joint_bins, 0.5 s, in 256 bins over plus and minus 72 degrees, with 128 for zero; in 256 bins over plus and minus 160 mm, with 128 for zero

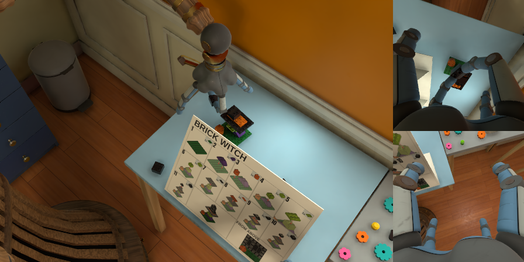R joints 26 16 0 122 19 -112 101, 646 -416 236, 49 9 -87, -36 -89 -29, 195, tips 0 -110 179, 109 0 179, 0 109 179, -109 0 179. L joints 46 88 -115 101 83 -66 -27, 660 245 134, 0 0 -100, -11 99 0, 25, tips 0 23 162, 116 0 176, 0 -22 162, -124 0 174. Torso joints 424. Base. Camera 460 -470 1198, 10 50 -86, 97 -22 -2

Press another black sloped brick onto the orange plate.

128 128 128 128 128 128 128 255 128 128 128 128 128 128 128 128 128 128 128 128 115 128 129 113 135 128 40 14 128 128 128 128 128 128 128 128 128 128 128 128 127 128 128 128
